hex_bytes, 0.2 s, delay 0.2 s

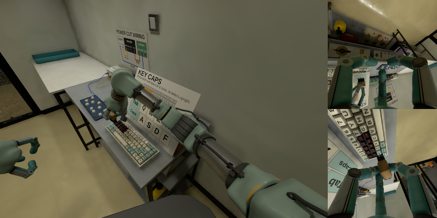R -242 408 500, -43 86 28, -90 -42 -9, 14, tips 0 -13 144, 21 12 146, -7 -5 141. L -441 400 259, -11 84 54, -98 1 -21, 25, tips 0 21 133, 18 -10 133, -17 -10 133. Base. Camera 535, 0 60 80, 100 0 0

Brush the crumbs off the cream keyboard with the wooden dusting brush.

7637AA9268778228C5FFF800800800800800800800800800800800800800800800D30800800800800800800800800800800800800
